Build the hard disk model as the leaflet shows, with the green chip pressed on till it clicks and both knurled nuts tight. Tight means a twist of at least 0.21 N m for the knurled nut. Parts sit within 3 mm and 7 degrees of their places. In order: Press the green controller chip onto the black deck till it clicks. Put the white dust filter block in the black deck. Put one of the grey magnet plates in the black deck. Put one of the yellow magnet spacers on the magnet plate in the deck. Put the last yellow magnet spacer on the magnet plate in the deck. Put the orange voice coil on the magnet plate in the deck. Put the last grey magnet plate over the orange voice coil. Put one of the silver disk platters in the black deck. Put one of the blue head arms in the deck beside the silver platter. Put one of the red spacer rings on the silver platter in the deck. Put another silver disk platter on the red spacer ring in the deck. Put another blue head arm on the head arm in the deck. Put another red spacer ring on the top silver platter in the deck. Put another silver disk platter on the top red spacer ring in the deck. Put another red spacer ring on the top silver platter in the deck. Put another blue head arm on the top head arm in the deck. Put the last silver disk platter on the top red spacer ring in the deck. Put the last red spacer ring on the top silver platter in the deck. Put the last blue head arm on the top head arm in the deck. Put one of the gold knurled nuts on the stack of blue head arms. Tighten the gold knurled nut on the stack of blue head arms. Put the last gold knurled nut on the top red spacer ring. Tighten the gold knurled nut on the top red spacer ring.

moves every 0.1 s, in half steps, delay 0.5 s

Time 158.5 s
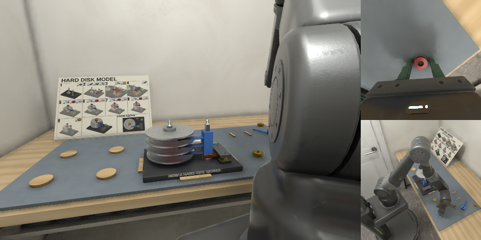C514 R590563386500600500582500443048e560424352

hold
hold
R492488500500500500490
R480470502
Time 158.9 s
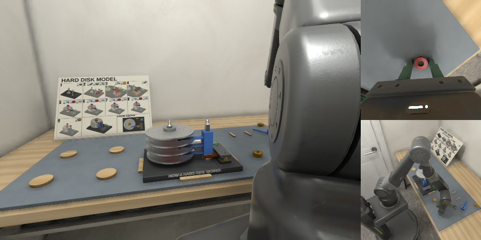C514 R590563386500600500582500443035e560423352

R454456507500494500500
R425448513500486500500
R402444515500476500500
R393446511501464502500
R389448504501456502500
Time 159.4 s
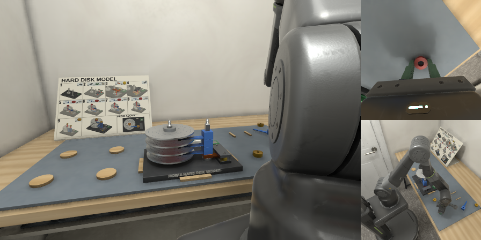C514 R588561386500600500582500443035e558422350

R387450503501454502500
R385452499501454502500
R384456495501454502500
R383456489501454502500
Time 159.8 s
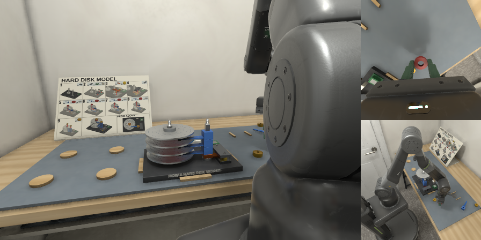C514 R569549389501600500591499458035e545414342

R384458485498454501500
R384460480498454501500
R384464478499454502500
R387468475501458502500
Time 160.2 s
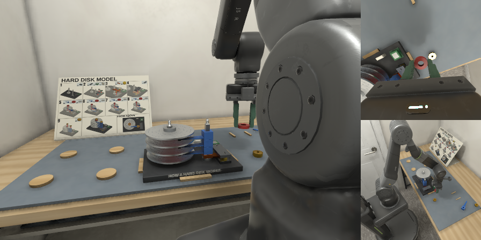C514 R544539389500600500600500491035e533408331

R392474472501466502500
R405480471499478502500
R420490473499488502500
R442502477
